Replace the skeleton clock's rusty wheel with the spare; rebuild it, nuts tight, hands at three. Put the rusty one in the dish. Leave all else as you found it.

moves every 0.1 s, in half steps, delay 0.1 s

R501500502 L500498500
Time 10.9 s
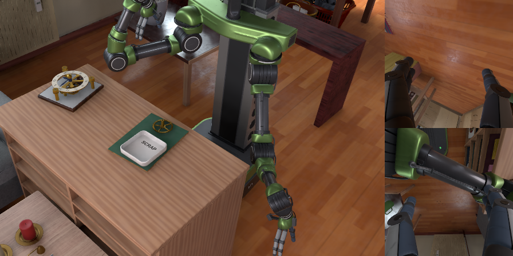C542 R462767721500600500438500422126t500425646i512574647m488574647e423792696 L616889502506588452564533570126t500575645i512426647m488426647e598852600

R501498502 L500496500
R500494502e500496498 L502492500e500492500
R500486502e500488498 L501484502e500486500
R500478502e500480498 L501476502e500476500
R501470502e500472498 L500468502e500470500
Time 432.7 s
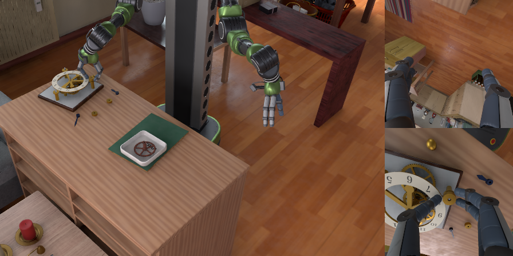C542 R398798664501600501600499496026t500477645i512520646m488521646e438740745 L589755550515588454549533580126t500575645i512426647m488426647e553718644

R498498500498366501500t500503501i500497501m500496501
R498498500496372501500m500495500
R498498500496396501500t500505500i500495500m500494500
R498498500496438501500t500503500i500499500m500499500
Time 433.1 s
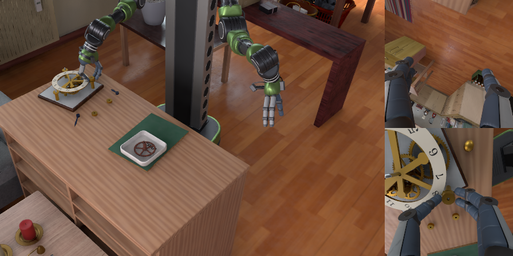C542 R398798664501600501572498570023t500478646i512519647m488519647e441741756 L589755550515588454549533580126t500575645i512426647m488426647e553718643

Rt500504499i500497499m500496499
Rt500509496i500493497m500493497
Rm500492497
R499498504500502500500t500506498i500495499m500494498
R499498504t500507498i500495499m500494498
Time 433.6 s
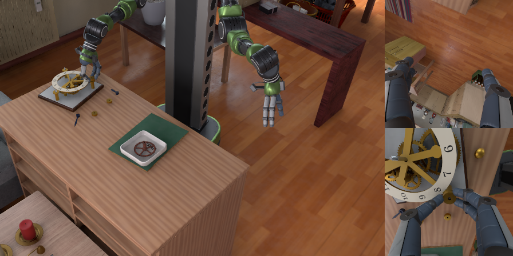C542 R398798663500600500558500582016t500482644i512516646m488516646e442741758 L589755550515588454549533580126t500575645i512426647m488426647e553718643

Rt500509497i500494498m500492497
hold
R500498502500518500500t500510496i500493497m500492497
R499498504500558500500i500493498
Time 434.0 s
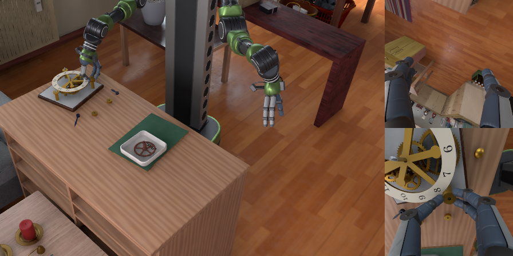C542 R398798664500600500559500581016t500482645i512515646m488516646e442741758 L589755550515588454549533580126t500575645i512426647m488426647e553718643

R499498504500596500500
R499498504500620500500t500511496
R499498504500630502500t500513495i500492497m500490497
R499498506500634502500t500510497i500494498m500492498
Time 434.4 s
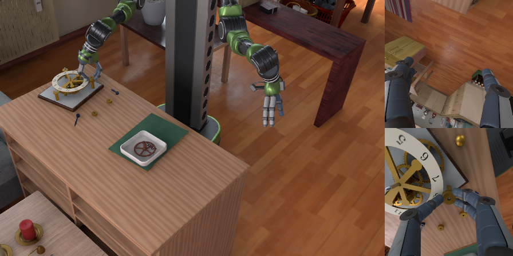C542 R398798664501600500593499536015t500482644i512514646m488515646e441741754 L589755550515588454549533580126t500575645i512426647m488426647e553718643

R499498506500634502500
R499498506500634500500
R499498506502620500500t500506498i500496499m500494498
R499498504502578500500t500501500i500499500m500498500
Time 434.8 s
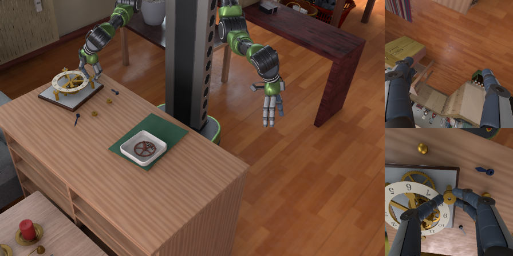C542 R398798664500600499590499456015t500483645i512514646m488516646e437740742 L589755550515588454549533580126t500575645i512426647m488426647e553718644

R499498504502530500500t500499500i500501500m500501500
R500500502498492500500t500497500i500503500m500501500
R498500501498486500500t500496500i500504500m500502499
Rt500495500i500507500m500505499
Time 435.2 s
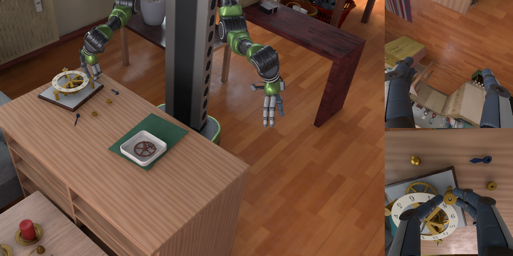C542 R398798664500600499580499440020t500480645i512516646m488519647e436739737 L589755550515588454549533580126t500575645i512426647m488426647e553718644

Ri500508500m500506499
Ri500507500m500504500
Ri500503500
R500498502i500501501
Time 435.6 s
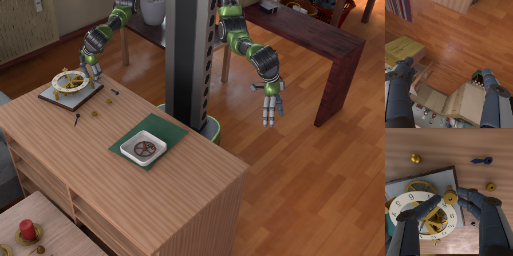C542 R398798664500600499581499441031t500476645i512524646m488524646e436739738 L589755550515588454549533580126t500575645i512426647m488426647e553718644

R500498502500490500500
R500500500500454500500
R500500500500414500500t500499501
R500500500500386500500
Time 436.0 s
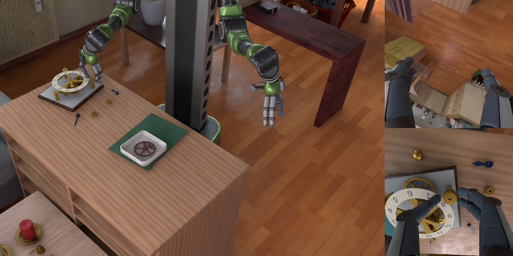C542 R398798664500600500589499455031t500476645i512524647m488524646e436739739 L589755550515588454549533580126t500575645i512426647m488426647e553718644

R500498502500376500500
R500500502498372500500
R498500501498372500500t500504500i500495500m500496500
R498500500498376500500t500506500i500494500
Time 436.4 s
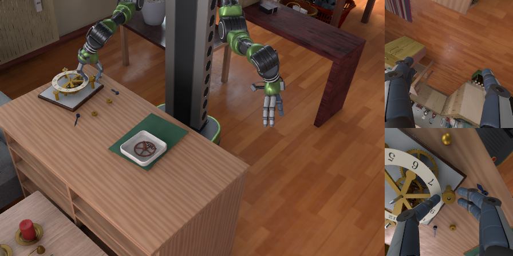C542 R398798664501600501598499520032t500475646i512524647m488524646e439741750 L589755550515588454549533580126t500575645i512426647m488426647e553718644

R498500500498382500500i500494500m500495500
R498500500498418501500t500505500i500495500m500495500
Rt500500499m500496500
Rt500504498i500496498m500498499
